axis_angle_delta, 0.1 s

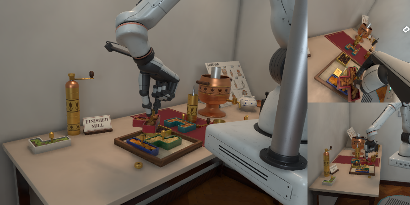R 368 273 169, 2 1 -100, 44 -90 0, 2, tips 22 50 177, 23 81 178, 10 64 89, -14 60 80, -31 59 72. Camera -393 597 407, 89 -38 -25, -38 -92 4

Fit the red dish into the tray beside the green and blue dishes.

position: -1.5 -2.1 -0.6; rotation: -0.02 0.07 -1.00 14.5; gripper: 0.0; thumb: 0.2 1.9 -0.6; index: 0.3 -1.8 -0.7; middle: 0.0 -0.1 0.0; ring: 0.0 0.0 0.0; little: 0.1 0.0 0.0
